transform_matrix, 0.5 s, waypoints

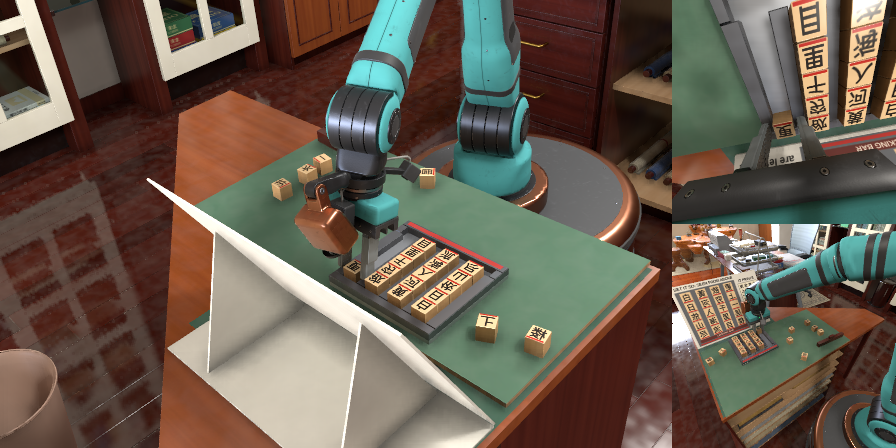R 641 372 757, 17 4 -98, -23 97 0, 36. Camera 1037 1113 1430, -36 -73 -58, -86 51 -9
matrix: -0.957 -0.234 0.169 0.641 -0.231 0.972 0.040 0.372 -0.174 -0.001 -0.985 0.757; gripper: 0.036

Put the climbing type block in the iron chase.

matrix: -0.947 -0.286 0.144 0.631 -0.283 0.958 0.042 0.397 -0.150 -0.001 -0.989 0.786
